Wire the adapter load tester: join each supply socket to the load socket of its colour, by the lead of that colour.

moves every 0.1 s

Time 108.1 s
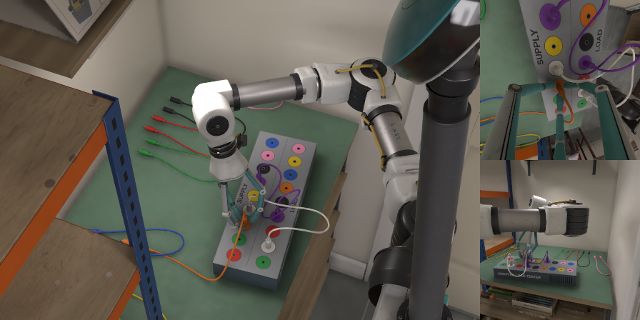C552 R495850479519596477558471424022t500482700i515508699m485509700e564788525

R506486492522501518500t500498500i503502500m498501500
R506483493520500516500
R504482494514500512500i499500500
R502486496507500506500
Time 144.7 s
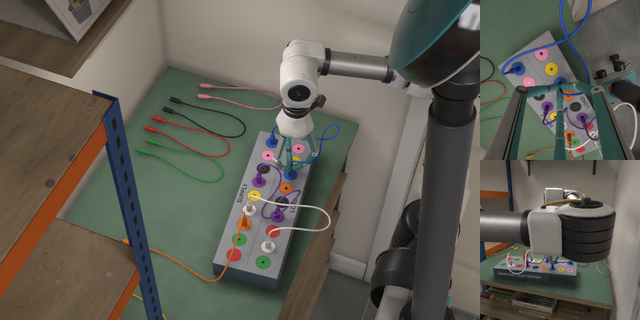C552 R523846515499600500522500402002t500494699i507504698m494504698e610787520

hold
R500505500t500511496
R500496500t500505497i491495497m508495497
R500486500t500495499i502501500m498501500
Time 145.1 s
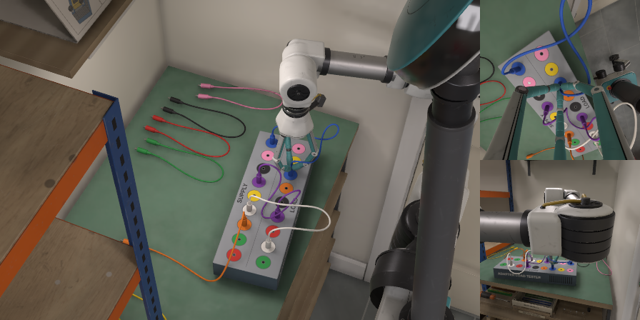C552 R523846515500600500522500403002t500494699i507504699m493504699e610787521

R500475499t500487501i509505501m491505501
R498459497t500487501i510506500m490505500
R492449494i509506501
R476449487t500498500i506504500
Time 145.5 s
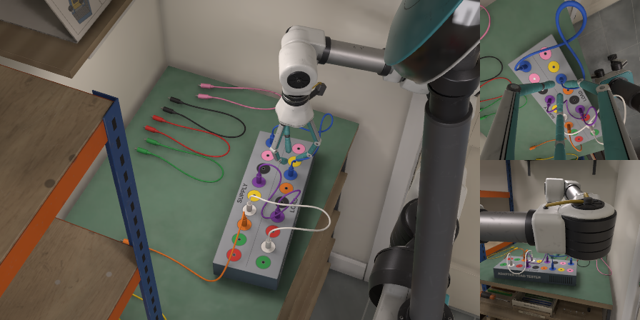C552 R522835515500600500522500403026t500481699i517510699m484509699e607786522

R459456480500498500500i502501500
R444472473501492501500i499499500
R437486469501487502500i498499500
R434495468502482504500i498499500m501500500e442479503
